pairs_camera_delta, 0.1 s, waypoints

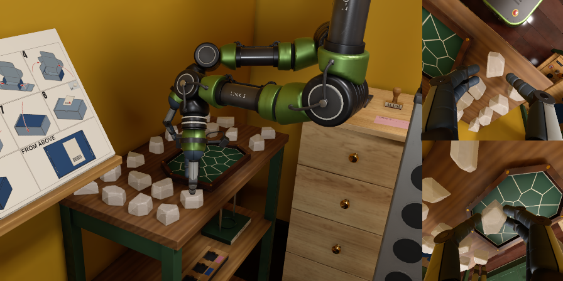R -81 -19 1348, -4 91 42, 90 -15 41, 35, tips 0 -27 145, 12 26 147, -12 25 146. L -47 100 1145, -5 83 55, 4 56 -83, 46, tips 0 32 145, 12 -31 146, -12 -31 146. Base. Camera 641, 4 -91 -42

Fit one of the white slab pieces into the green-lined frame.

R: position x=-29 y=+39 z=-22 rotation rx=-0.4 ry=+0.3 rz=+0.4 grip=-15 thumb thumb_x=+0 thumb_y=+10 thumb_z=-2 index index_x=+0 index_y=-8 index_z=-1 middle middle_x=+0 middle_y=-8 middle_z=-2 | L: rotation rx=-0.2 ry=+0.4 rz=+0.0 grip=+1 thumb thumb_x=+0 thumb_y=+1 thumb_z=+0 index index_x=+0 index_y=+0 index_z=+0 middle middle_x=+0 middle_y=+0 middle_z=+0 | base forward=+0 left=+0 turn_left=+0.0
